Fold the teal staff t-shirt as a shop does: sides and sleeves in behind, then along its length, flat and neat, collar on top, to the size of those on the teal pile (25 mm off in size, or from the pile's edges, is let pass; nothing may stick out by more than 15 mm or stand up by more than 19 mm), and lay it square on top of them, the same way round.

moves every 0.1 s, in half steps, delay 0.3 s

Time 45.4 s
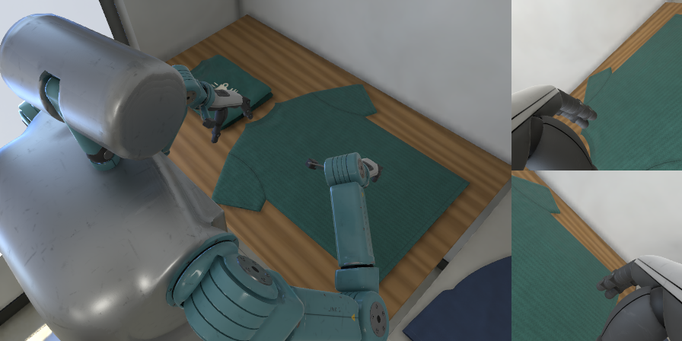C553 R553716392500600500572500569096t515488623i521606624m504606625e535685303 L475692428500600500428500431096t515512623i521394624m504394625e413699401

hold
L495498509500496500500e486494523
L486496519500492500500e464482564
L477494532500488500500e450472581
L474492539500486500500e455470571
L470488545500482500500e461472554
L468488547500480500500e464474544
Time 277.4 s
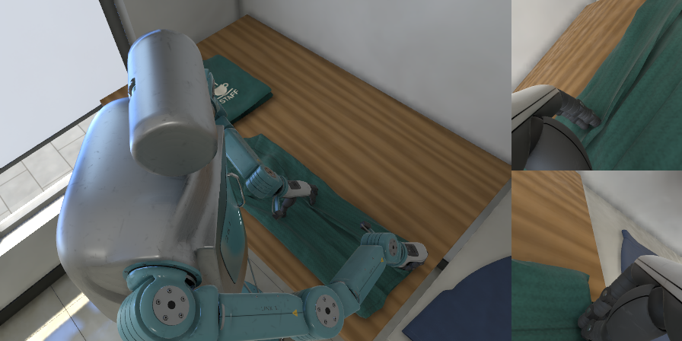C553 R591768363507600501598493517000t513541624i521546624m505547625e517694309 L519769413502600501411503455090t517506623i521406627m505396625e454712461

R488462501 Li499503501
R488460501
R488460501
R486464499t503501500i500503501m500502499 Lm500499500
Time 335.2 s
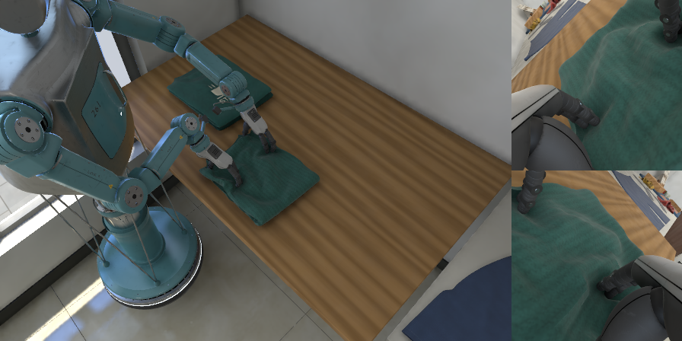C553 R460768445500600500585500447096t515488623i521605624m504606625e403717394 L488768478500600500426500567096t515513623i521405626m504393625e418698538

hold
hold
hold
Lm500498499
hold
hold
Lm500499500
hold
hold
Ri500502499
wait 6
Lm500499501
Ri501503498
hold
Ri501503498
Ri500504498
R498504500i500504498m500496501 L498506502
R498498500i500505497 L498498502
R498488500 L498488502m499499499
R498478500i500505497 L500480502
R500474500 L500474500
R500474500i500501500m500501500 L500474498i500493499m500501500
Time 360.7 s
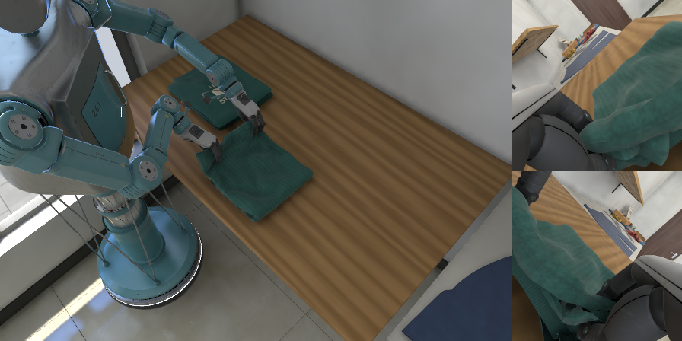C553 R453755454522597487582474449003t517537623i522555625m506555625e414708401 L486755483520597483427526563003t516463624i521445626m504445625e406697552

hold
hold
R500498500 Lm499511495
R504490498498500498500 L504490498498500498500
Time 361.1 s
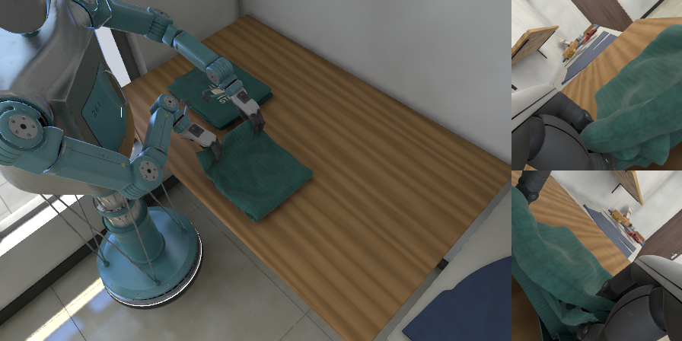C553 R453755454522597486582474449003t517537623i522555625m506555625e414708401 L486755483520597483427526563003t516463624i521445626m505445625e406697552

R505480493498498498500 L505480493t503468485i498522489
R507474493498498496500e489512491 L509472491498500496500i498523489
R509472491498498496500e473524493 L509470491498500496500
R509470489498498496500e469524495 L509470491498500496500
R509468487498498496500e475518494 L509468491496500496500
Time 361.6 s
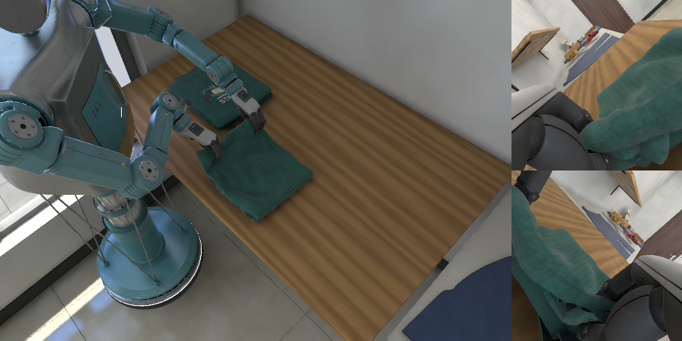C553 R454752453523596486582473450003t517537623i522555625m506555625e414709400 L486753482520596482427527563003t516463624i521445626m503446625e406697552

R511468487497498494500e479514494 L511468489496500496500
R511468487495498494500e485510495 L513468487496500496500
R513466487495498494500e489508495 L513466485498500496500
R513466485497498494500e491506495 L513466487498500496500
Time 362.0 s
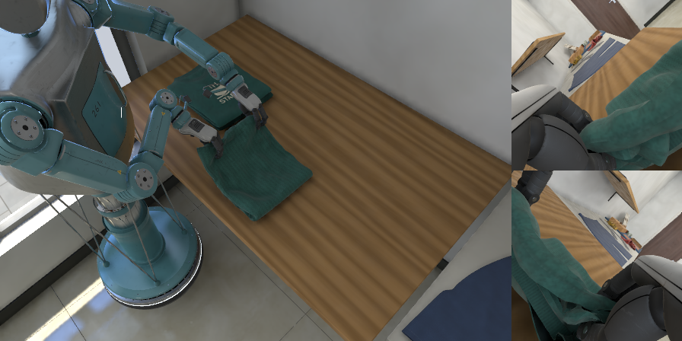C553 R456746451526595485582470451003t517537623i522555625m506555625e408713399 L489746480523595480428531562003t515463624i521445626m503446625e407696552

R515466485497498494500e495504492 L515464487496500496500
R515464485497498494500e499502492 L517464484495500494500
R516464482495498494500e503500490 L516464480495500494500
R518464478495498494500e507498487 L518462480495498494500
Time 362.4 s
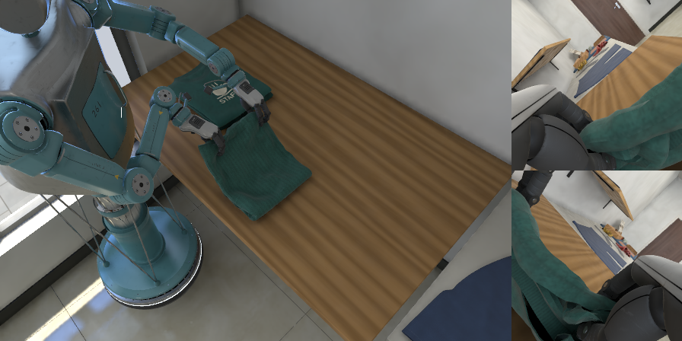C553 R459739448529594483581466453003t517537623i522555625m506555625e407714398 L491739477526594478429534562003t515463624i521445626m503446625e410695551

R520462478495496492500e508496483 L520460478
R520462478497496492500e510496483 L520462476496498496500
R522462476497498492500e512494481 L522462476495498494500
R522462474495498492500e506498483 L522462476495498494500
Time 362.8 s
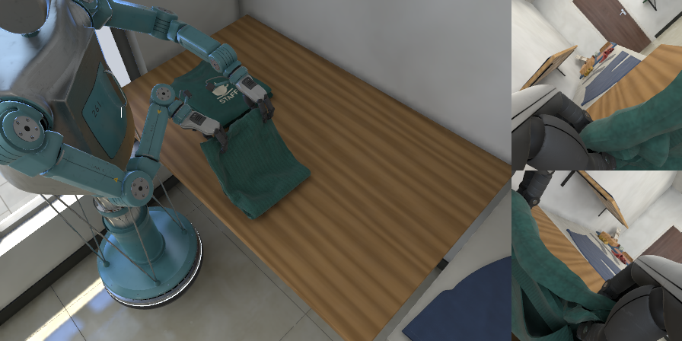C553 R463730443534592481581461456003t517537623i522555625m506555625e408714395 L496730472529592475430539560003t515463624i521445626m503446625e412695549

R522458474495496492500e499502488 L524458476495496494500
R522458474495496494500e495504490 L522458474495496494500
R523458472495496492500e497502488 L523458472495496494500
R527458469495496492500e506498481 L527456471497496494500
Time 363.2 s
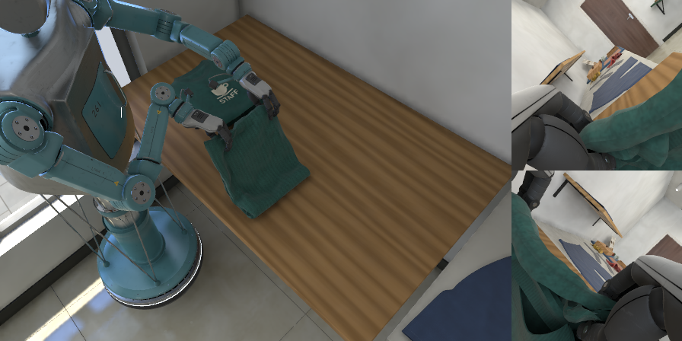C553 R468722438539590480580456459003t517538623i522555625m506555625e409713392 L500722467533590473430543557003t515463624i521445626m503446625e416694545

R529458465497496492500 L527456469497496494500
R531456463497496492500 L527454467495496494500
R529454465497496492500 L525456469495496494500
R527456469497496492500m499488494 L521456472495496494500
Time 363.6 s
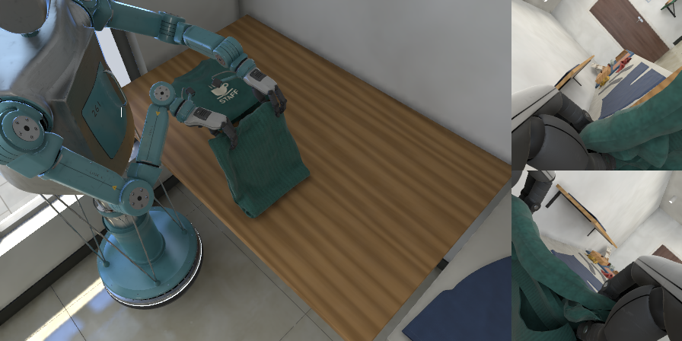C553 R474713432544587479579451462003t517538623i522555626m506555625e410713388 L506713461537588471430547554003t515463624i521445626m503446625e421693539

R522458474495494494500t502529487 L516458478497494494500
R518458476497494494500 L511458485498492496500
R512456481498492496500 L505456487498492496500e511490489
R510456481498490496500i498477489 L499456492498490496500
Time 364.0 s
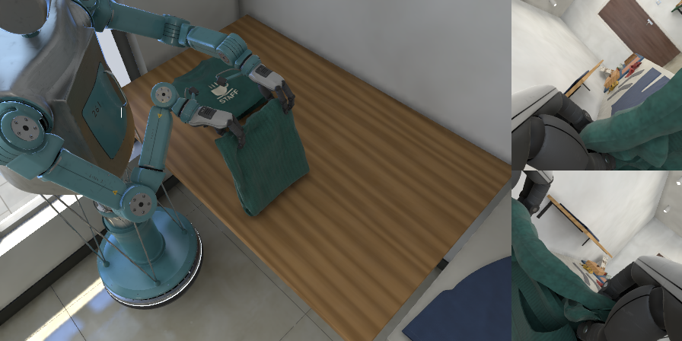C553 R479705426549585478577447465003t517538623i522556626m505555625e414710383 L510705456540586470430550551003t515463624i521444626m503446625e425692533

R508456483498488496500t502529486e515482472 L495456494498486496500
R508458481500488496500i498477489e515482468 L492458497498484496500
R508464483500486496500 L490464497498484496500
R508472483500486498500 L488472499500484498500
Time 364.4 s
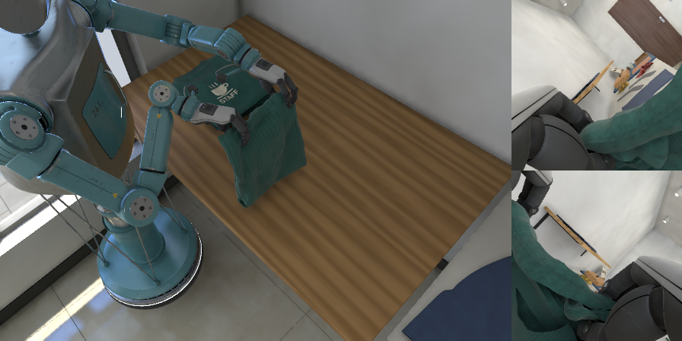C553 R482696422552583480578444471003t517538623i520556626m504555626e417707378 L511696454545585472428553546003t515463624i521444626m503446625e427691530

R509480487500484500500 L486480503500484500500
R509486489500484500500 L486486505500484500500
R507490491500484500500 L484492506500484500500m502511494
R505492493500484500500m501488494 L482492506500484500500
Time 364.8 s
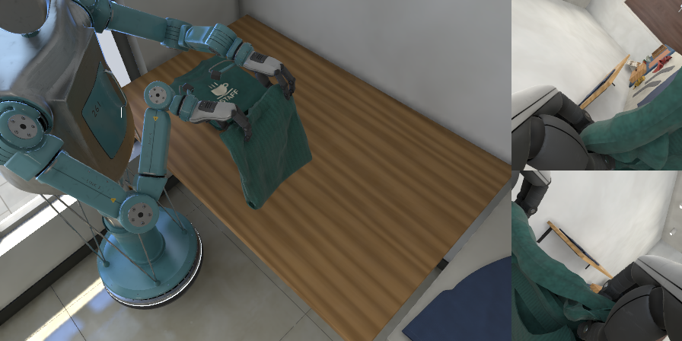C553 R484689418556582486580443480003t517538623i521556626m504555626e418705372 L509689454549584477424554535003t515463624i521445626m503446625e427692527

R505494493500484500500 L483494508500482500500
R506494495500484500500 L481492510500482500500
R504494498500484500500 L479494510500482500500
R504494500500484500500 L477494510500484500500
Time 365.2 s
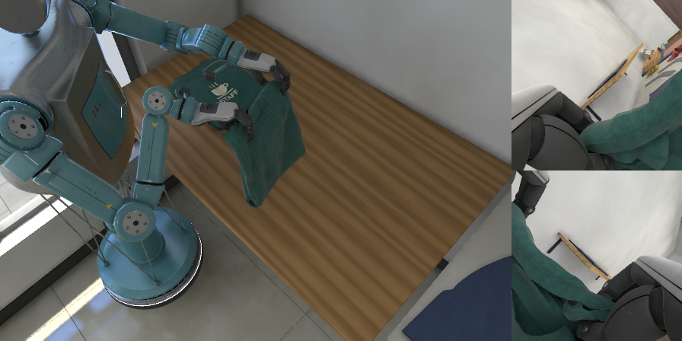C553 R485687417557582492581443489002t518538623i521556626m503555626e417704367 L506687455551584482421554527003t515463624i521445626m505445625e427694525

R504494502500484500500 L477496510502484500500
R502494502500484500500 L477496510502484500500
R502496502500484500500 L477496510500482500500
R500498504500484500500 L475498510500482500500
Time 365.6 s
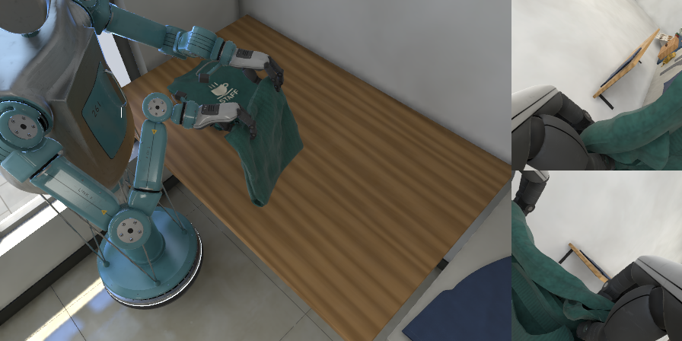C553 R486686417557582498582443498002t518538623i521556626m503555625e416703362 L502686458553584488418554517003t514463624i521445626m505445625e426696523

R501498506500484502500 L475498512500484500500
R501496508500484502500 L475498512500484500500
R501496508500484502500 L475498512500484500500
R501498508500484502500 L473498513500484500500e499502494
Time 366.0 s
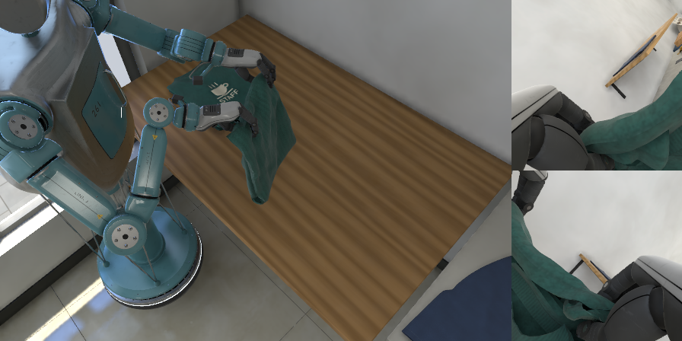C553 R487686418557582505582443507002t518538623i521556626m503555625e415702358 L497686460554584495416554507003t514463624i521445626m505445625e425698521

R501498508500486500500 L475498512500486500500
R501498508500486500500 L477498512500486500500
R501500508500486502500 L477500510500486500500
R501500508500488502500 L479500510502488500500
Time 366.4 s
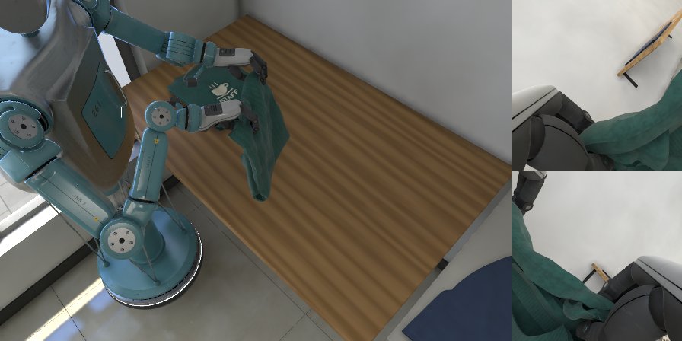C553 R487685420554583512581444518002t518538623i521556626m503554625e415700355 L491685463555584502416555497003t513463624i521445626m505445626e424699520

R501498506500492500500 L486500505500492500500
L494500503500496500500
hold
hold
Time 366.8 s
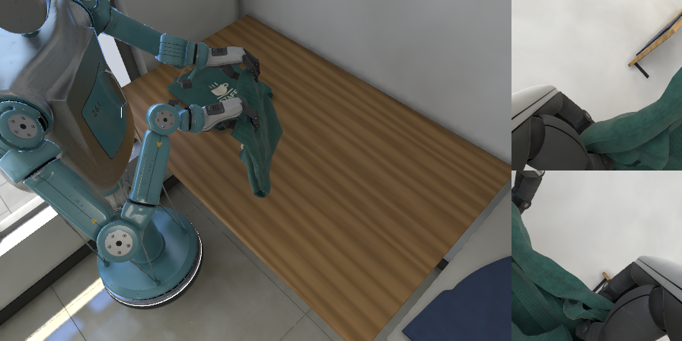C553 R487685422552584516580445524002t519538623i521556626m503554625e415699354 L487685465555584506417555490003t513463624i521445626m505445626e423700518

hold
hold
hold
hold
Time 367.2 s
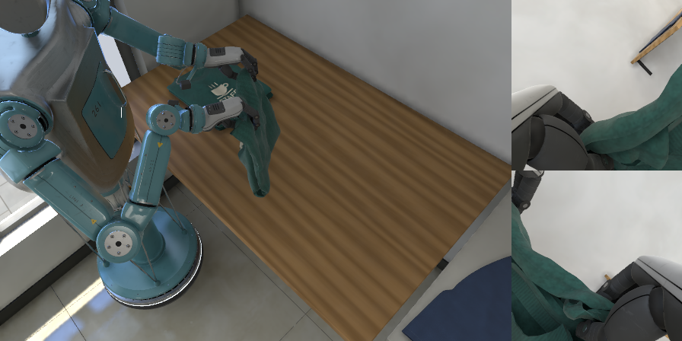C553 R487685422553584516580445524002t519538623i521556626m503554625e415699354 L487685465554584507417555490003t513463624i521445626m505445626e423700518

hold
hold
hold
hold
hold
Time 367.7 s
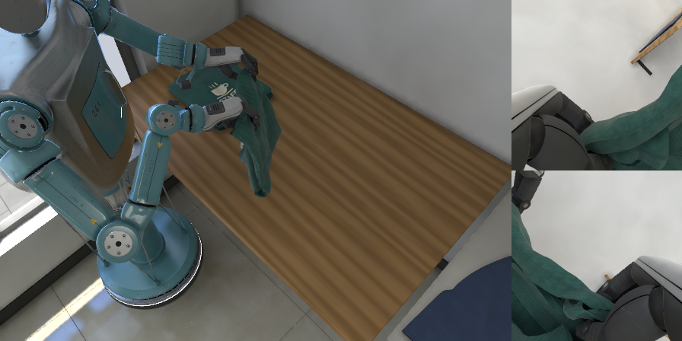C553 R487685422553584516580445524002t519538623i521556626m503554625e415699354 L487685465554584507417555490003t513463624i521445626m505445626e423700518

B500499502
B501496507
R498500500 B501492514
B502488521
B503484527
B503480534
B504476541
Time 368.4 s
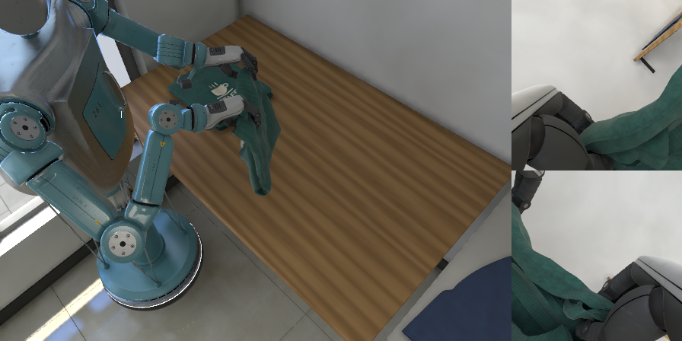C553 R488685424552584518579445528002t519538623i521556626m503554625e419699353 L486685467554584509417555486003t513463624i521445626m505444626e421700517

B505472547
B505469552
B506467557
B507464562
